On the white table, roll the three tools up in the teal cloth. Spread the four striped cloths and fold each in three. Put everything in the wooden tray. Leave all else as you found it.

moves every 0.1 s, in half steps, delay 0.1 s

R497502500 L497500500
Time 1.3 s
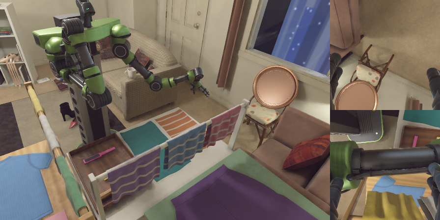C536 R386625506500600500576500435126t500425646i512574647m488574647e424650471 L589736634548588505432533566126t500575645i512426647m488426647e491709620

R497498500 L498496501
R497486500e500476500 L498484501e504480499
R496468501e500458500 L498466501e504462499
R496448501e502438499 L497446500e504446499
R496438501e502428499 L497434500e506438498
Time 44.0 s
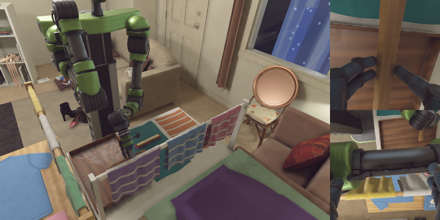C536 R401600472500600500562500421126t500425646i512574647m488574647e432625432 L465724444508599489561486422026t500522645i512479647m488479647e460703545

L533504625494500492500
L529506630494500492500
L529508633494500492500
L526510635492500493500
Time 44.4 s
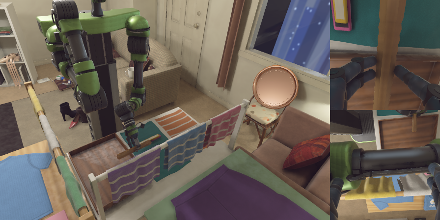C536 R401600472500600500562500421126t500425646i512574647m488574647e432625432 L469724461512598485560481422026t500522645i512479647m488479647e462707560

L526512633492500493500
L524512627492500493500
L520514619493500495500
L519514608493500495500
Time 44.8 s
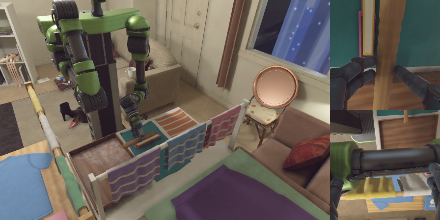C536 R401600472500600500562500421126t500425646i512574647m488574647e432625432 L473726484515597480559475423026t500522645i512479647m488479647e467707590

L517516596493500495500
L518518580493500495500
L517522566493500495500
L515528552
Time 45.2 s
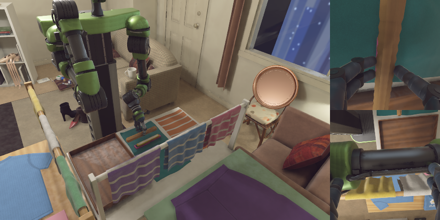C536 R401600472500600500562500421126t500425646i512574647m488574647e432625431 L476728498518595476558470424026t500522645i512479647m488479647e470703607

L514538543
L513546536
L511552530
L507548522
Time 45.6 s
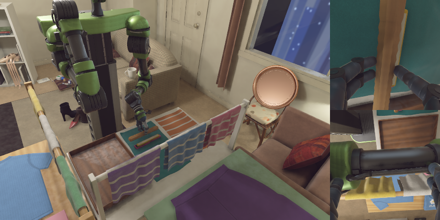C536 R401600472500600500562500421126t500425646i512574647m488574647e432625431 L478735504519595476558469425026t500522645i512479647m488479647e471699616

L506540513
L505526509
L501514504
hold
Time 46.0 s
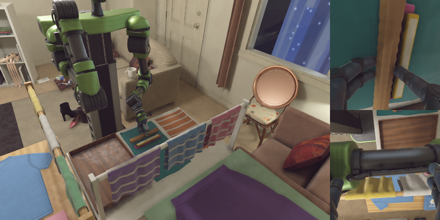C536 R401600472500600500562500421126t500425646i512574647m488574647e432625431 L479740505519595476558469425026t500522645i512479647m488479647e471698618

hold
Lt500491498m500509497
hold
L501502502
L501504502
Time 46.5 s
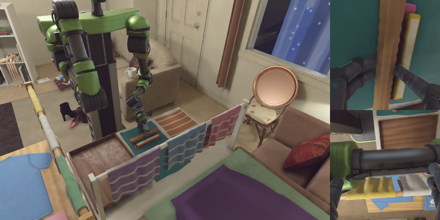C536 R401600472500600500562500421126t500425646i512574647m488574647e432625431 L479740505519595476558469425026t500522645i512480647m488479646e471698618

L501508502
L501512502
L501516502
L501516502
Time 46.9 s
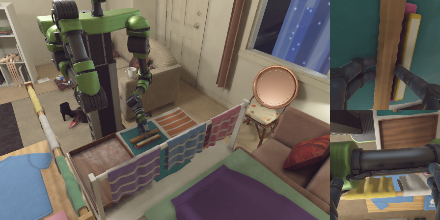C536 R401600472500600500562500421126t500425646i512574647m488574647e432625431 L479741505519595476558469425026t500522645i512480647m488479646e470698618

L501516502
L501514502
hold
hold
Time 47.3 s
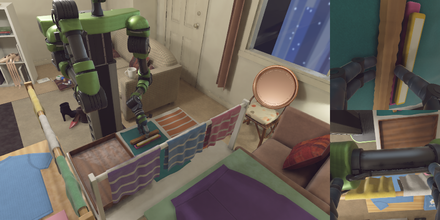C536 R401600472500600500562500421126t500425646i512574647m488574647e432625431 L479743505519595476558469425026t500522645i512480647m488479646e470698618

hold
L498504504t500495499i500505499m500504499
L496506508t500499500i500500501m500500501
Lt500499500i500501500m500501500
Lt500499500i500501500m500501500
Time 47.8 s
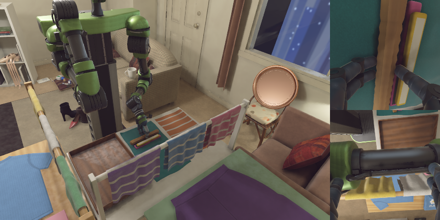C536 R401600472500600500562500421126t500425646i512574647m488574647e432625431 L479744505519595476558469425028t500523646i512479647m488479647e471698618

Li500501499
hold
Lt500498499m500501499
hold
Lt500497499i500502500
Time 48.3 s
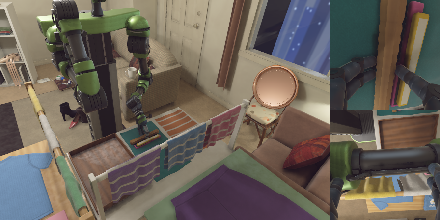C536 R401600472500600500562500421126t500425646i512574647m488574647e432625431 L479744506519595476558469425028t500524646i512479647m488479646e471698618

hold
Lt500497499
L500504503m500502499
Lt500496499i500502499
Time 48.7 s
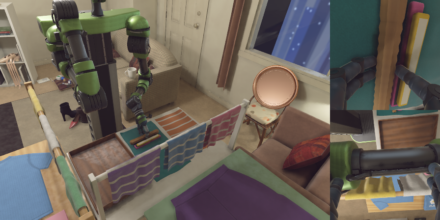C536 R401600472500600500562500421126t500425646i512574647m488574647e432625431 L479744506519595476558469425028t500524645i512479647m488479646e471698618

Li500503499
Lm500502500
Li500504499
Lt500493498i500507498m500504499
Lt500496499i500503499m500502499
Lt500501500i500499500m500499500
Lt500502500i500498500m500498500
Li500498500
hold
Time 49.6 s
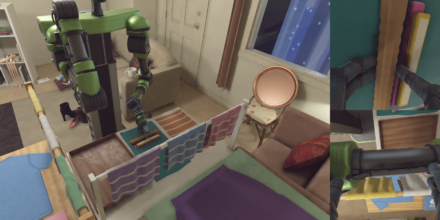C536 R401600472500600500562500421126t500425646i512574647m488574647e432625431 L479744506519595476558469425030t500525645i512478647m488478646e471698618

L500502503t500502500i500498500m500497500
Li500496500m500498500
Lt500501500m500498500
L500502503t500501500i500497500m500498500
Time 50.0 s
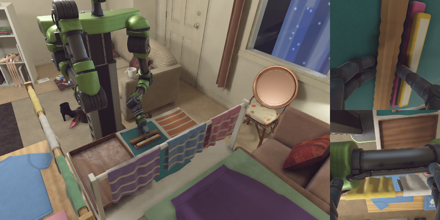C536 R401600472500600500562500421126t500425646i512574647m488574647e432625431 L478744506519595476558469425035t500527645i512475647m488475646e471698618

Lt500501500m500498500
hold
hold
hold
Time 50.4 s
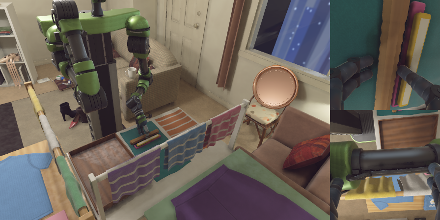C536 R401600472500600500562500421126t500425646i512574647m488574647e432625431 L478744506519595476558469425037t500528645i512474647m488474646e471698618

L500492503503500500500t500501500i500499500m500499500
L500480503505500503500t500502500i500498500m500498500
L499464506507500505500
L498454507509500508500i500498500m500498500
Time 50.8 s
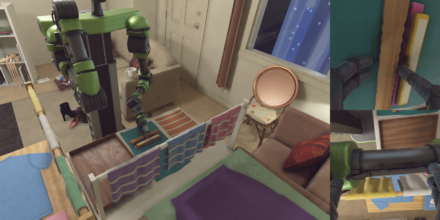C536 R401600472500600500562500421126t500425646i512574647m488574647e432625431 L478742506518596477558471424039t500529645i512473647m488472646e471698618

L496452511512500508500t500501500
L497458515513498510500
L501466527513494510500
L506472543514492512500i500501499
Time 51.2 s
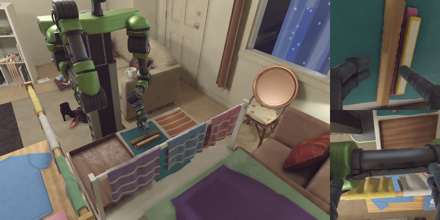C536 R401600472500600500562500421126t500425646i512574647m488574647e432625431 L478734508513598484560480423042t500530645i512471647m488471646e468699616

L513478564513488513500t500499500m500501500
L518482580514488514500i500501500m500500501
L520488589514488512500t500496499i500503500m500502500
L517494586514488512500t500498500i500501500m500502500
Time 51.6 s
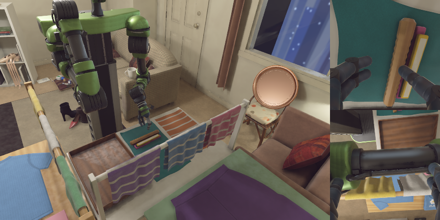C536 R401600472500600500562500421126t500425646i512574647m488574647e432625431 L480731519506599492566490426040t500529645i512473646m488471647e464696622

L511500565t500497500i500502500m500503500
L505504539507494505500t500501500i500499500m500501500
Lt500501500i500500501
hold
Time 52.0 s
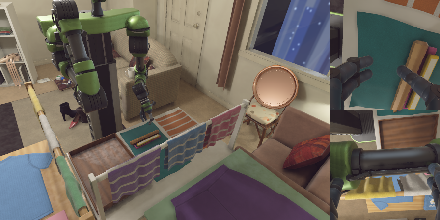C536 R401600472500600500562500421126t500425646i512574647m488574647e432625431 L481731527503600497569496428037t500528645i512473647m488473647e460693627

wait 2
Li500500499
R500498503
R500490503e496480495 Le502490499
R500482503e496472495 L500504503e501480502
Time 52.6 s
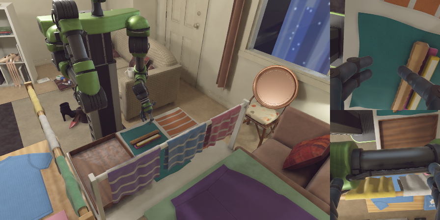C536 R401600472500600500562500421126t500425646i512574647m488574647e432624431 L481731527503600497570496428037t500528645i512474646m488473647e460693627

R501474504e498464497 Le500468503
R501466504e498456497 Le501462504
R501460504e498450497 Le500454503
R501454504e498444497 Le500448503
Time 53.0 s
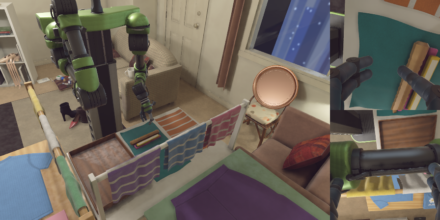C536 R401595472500600500562500421126t500425646i512574647m488574647e432619431 L481731527503600497570496428037t500528645i512473646m488473647e460687628

R501450504e498440497 Le500446503
R501448504e498438497 Le501446502
R501446504e498436497 Le500446500
R501446504e496438495 L501502502e502446499
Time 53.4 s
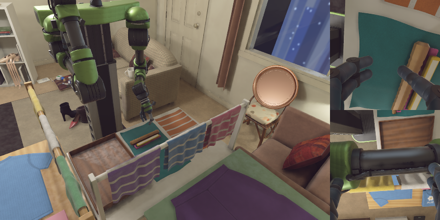C536 R401586472500600500562500421126t500425646i512574647m488574647e432611431 L481731528503600497570496428037t500528645i512473646m488473647e460678628

R501450504e496440495 Le500448497
R501456504e496446495 Le500454497
R501462504e496452495 Le500462497
R501470504e496460495 L500500503e502470499
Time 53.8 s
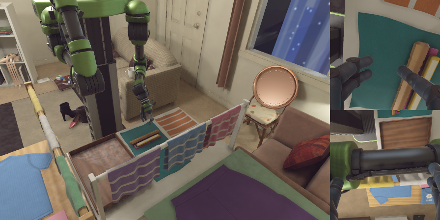C536 R401578472500600500562500421126t500425646i512574647m488574647e432603431 L481731527503600497570496428037t500528645i512473646m488473647e460671628

R501478504 Le502478499
R501486504
hold
hold
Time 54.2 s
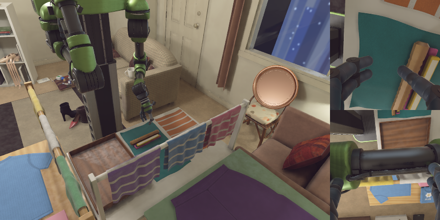C536 R401576472500600500562500421126t500425646i512574647m488574647e432600431 L481731527503600497570496428037t500528645i512473646m488473647e460668628

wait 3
R498502504
R498502504502500503500
R495502504505498506500
R492502503507496509500
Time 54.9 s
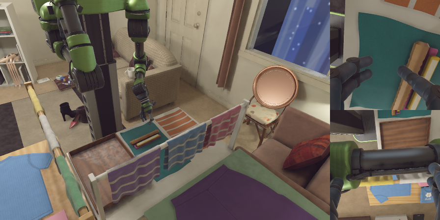C536 R401575472499600501562501421126t500425646i512574647m488574647e432600431 L481731528503600497570496428037t500528645i512473646m488473647e460668628

R490502503510496513500
R487502503514496514500
R484502502518494519500
R480502501520494522500
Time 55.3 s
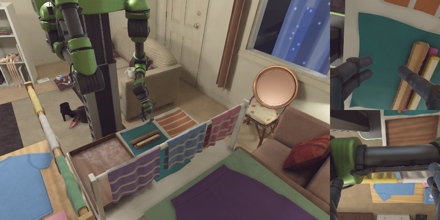C536 R399576472492599507563510423126t500425646i512574647m488574647e431605432 L481731528503600497570496428037t500528645i512473646m488473647e460668628

R477502500521492527500 L501502502
R477500500524492530500
R477498500526492533500
R480498498527494534500
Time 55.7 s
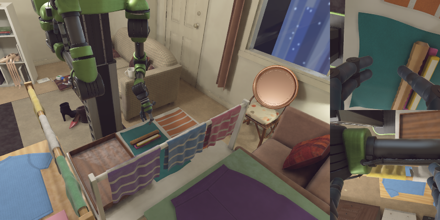C536 R395576472478596518563528428126t500425646i512574647m488574647e431613433 L481731527503600497570496428037t500528645i512473646m488473647e460668628

R483496498530494538500
R486496498530496540500
R490496500529496543500
R494498502527498547500
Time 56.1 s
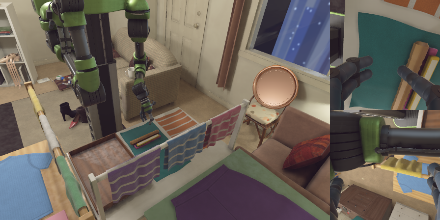C536 R391574471458585532557552436126t500425646i512574647m488574647e430625438 L481731527503600497570496428037t500528645i512473646m488473647e460668628

R499498506526498549500
R506498508524500553500
R512496508524498555500
R516494508523498561500
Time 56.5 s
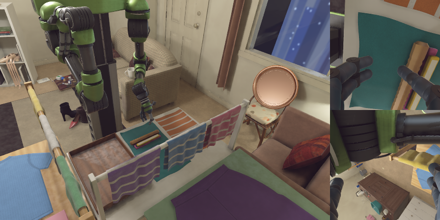C536 R391573472437565542540574446126t500425646i512574647m488574647e429639446 L481731527503600497570496428037t500528645i512473646m488473647e460668628

R523492507523496564500
R528492503525492567500
R535492503525490570500
R540492499524486573500
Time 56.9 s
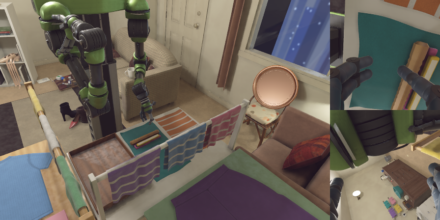C536 R394571472418533547512590457126t500425646i512574647m488574647e425654459 L481731527503600497570496428037t500528645i512473646m488473647e460668628

R549492497524482573500
R558496492526478574500
R567500488527476576500
R576508486528472580500
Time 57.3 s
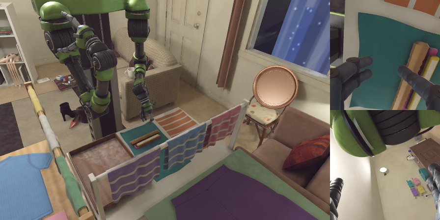C536 R401569471408491539478592469126t500425646i512574647m488574647e416668474 L481731527503600497570496428037t500528645i512473646m488473647e460668628

R583516483529470582500
R590526482532466582500
R599538483533464581500
R606554485535462582500
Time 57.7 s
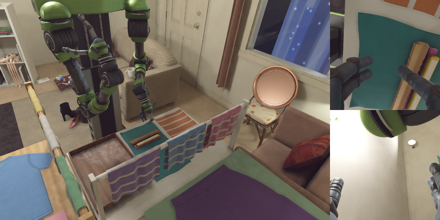C536 R415570467418446519443579476126t500425646i512574647m488574647e401679490 L481731527503600497570496428037t500528645i512473646m488473647e460668628

R610570487537460583500
R611588489540460583500
R607606494542460582500
R604624499543460580500
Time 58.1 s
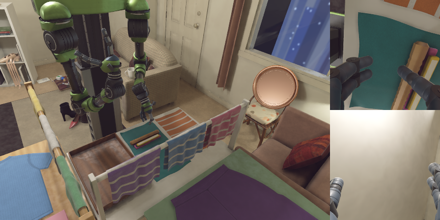C536 R433580464449414489418552474126t500425646i512574647m488574647e381684505 L481731527503600497570496428037t500528645i512473646m488473647e460668628

R597642507546460581500
R586660516547462582500
R573678524549466584500
R559694532547476588500
